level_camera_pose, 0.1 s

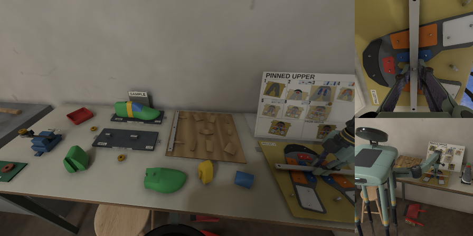R 509 449 268, 0 100 0, -9 0 -100, 18. Base. Camera 489, 0 63 77, 100 0 0
R627612317500600500491500400018 B500500500

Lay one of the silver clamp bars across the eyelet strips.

R627614317500600500491500400000
